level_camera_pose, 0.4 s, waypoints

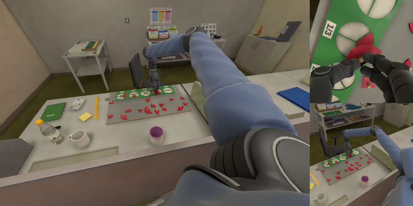R -5 648 924, 5 99 -13, 57 -13 -81, 1, tips 0 -14 176, 15 12 179, -15 8 177. Base. Head -34 42. Camera 726, 0 67 74, 100 0 0
R499662481505599487557487419001t500500500i500500500m500500500 B500500500 E500500

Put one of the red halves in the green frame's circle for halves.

R523662494511599488582485445000t500504499i500495498 E501500
